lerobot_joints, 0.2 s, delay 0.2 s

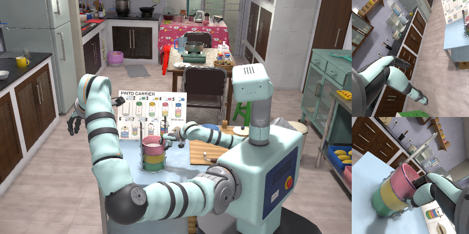R joints 39 35 -29 97 40 -67 50, 604 -165 131, 31 6 -95, 92 23 32, 2, tips 12 30 104, 21 44 105, 5 46 105. L joints -8 110 57 98 141 -112 59, 372 420 520, 0 0 -100, -100 0 0, 81, tips 13 10 103, 18 -89 104, 3 -90 105. Torso joints 280. Base. Camera -370 864 988, 59 -68 -43, -74 -67 3
{"right_j1.pos": 39.0, "right_j2.pos": 35.3, "right_j3.pos": -29.4, "right_j4.pos": 96.7, "right_j5.pos": 39.5, "right_j6.pos": -67.1, "right_j7.pos": 49.7, "right_grip.pos": 3, "right_thumb_x.pos": 12.5, "right_thumb_y.pos": 30.1, "right_thumb_z.pos": 103.9, "right_index_x.pos": 21.0, "right_index_y.pos": 43.9, "right_index_z.pos": 105.4, "right_middle_x.pos": 5.3, "right_middle_y.pos": 45.7, "right_middle_z.pos": 105.1, "left_j1.pos": -8.4, "left_j2.pos": 109.6, "left_j3.pos": 56.6, "left_j4.pos": 98.2, "left_j5.pos": 141.4, "left_j6.pos": -112.3, "left_j7.pos": 59.3, "left_grip.pos": 100, "left_thumb_x.pos": 12.7, "left_thumb_y.pos": 10.4, "left_thumb_z.pos": 103.3, "left_index_x.pos": 17.8, "left_index_y.pos": -89.1, "left_index_z.pos": 104.3, "left_middle_x.pos": 3.5, "left_middle_y.pos": -89.5, "left_middle_z.pos": 105.2, "t1.pos": 280.4, "forward.pos": 0.0, "left.pos": 0.0, "turn_left.pos": 0.0}

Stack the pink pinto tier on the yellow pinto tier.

{"right_j1.pos": 39.0, "right_j2.pos": 35.3, "right_j3.pos": -29.4, "right_j4.pos": 96.6, "right_j5.pos": 39.4, "right_j6.pos": -67.0, "right_j7.pos": 49.7, "right_grip.pos": 27, "right_thumb_x.pos": 12.4, "right_thumb_y.pos": 18.0, "right_thumb_z.pos": 104.0, "right_index_x.pos": 21.1, "right_index_y.pos": 57.9, "right_index_z.pos": 105.2, "right_middle_x.pos": 5.4, "right_middle_y.pos": 58.4, "right_middle_z.pos": 105.1, "left_j1.pos": -8.4, "left_j2.pos": 109.6, "left_j3.pos": 56.6, "left_j4.pos": 98.2, "left_j5.pos": 141.4, "left_j6.pos": -112.3, "left_j7.pos": 59.3, "left_grip.pos": 100, "left_thumb_x.pos": 12.7, "left_thumb_y.pos": 10.4, "left_thumb_z.pos": 103.3, "left_index_x.pos": 17.8, "left_index_y.pos": -89.1, "left_index_z.pos": 104.3, "left_middle_x.pos": 3.5, "left_middle_y.pos": -89.5, "left_middle_z.pos": 105.2, "t1.pos": 280.3, "forward.pos": 0.0, "left.pos": 0.0, "turn_left.pos": 0.0}
